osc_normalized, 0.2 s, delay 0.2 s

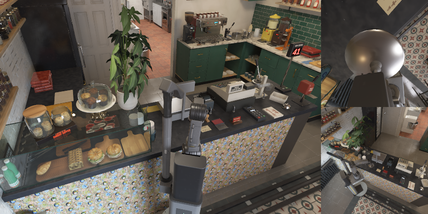R 421 -1 214, 21 0 -98, -1 -100 0, 0. Base. Camera -953 1 1256, 81 17 -57, 21 -98 0

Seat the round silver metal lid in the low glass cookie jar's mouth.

[-0.182, -0.004, 0.240, -0.002, 0.010, -0.001, 1.00, 0.000, 0.000, 0.000]
